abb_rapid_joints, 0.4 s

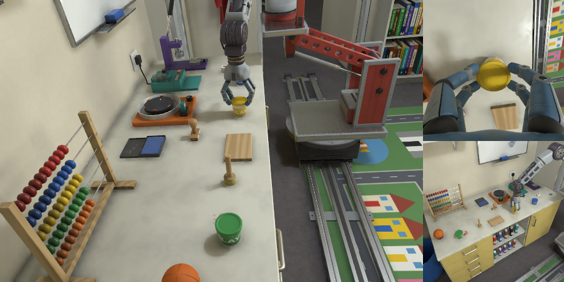R joints -72 60 77 0 44 -97, 483 641 65, 0 0 -100, -98 19 0, 48, tips 19 -32 146, 18 33 146, -18 33 146, -18 -33 146. Torso joints 421. Base. Camera 420 1680 633, 15 -80 -58, -99 -10 -12
MoveAbsJ [-72.3,59.6,76.8,-0.3,43.8,-96.5], vmax, fine, tool0;
g_MoveTo 48.5;
Set_thumb [18.9,-31.9,146.1];
Set_index [18.4,32.5,146.3];
Set_middle [-18.4,33.2,146.3];
Set_ring [-18.4,-33.1,146.4];
Set_torso [420.8];
Set_base [0.0,0.0,0.0];

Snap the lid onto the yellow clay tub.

MoveAbsJ [-72.2,60.7,76.5,-0.3,43.0,-96.6], vmax, fine, tool0;
g_MoveTo 33.6;
Set_thumb [18.7,-6.7,138.0];
Set_index [18.4,-3.2,133.0];
Set_middle [-18.4,-3.5,132.9];
Set_ring [-18.4,3.6,133.0];
Set_base [0.1,0.2,0.0];
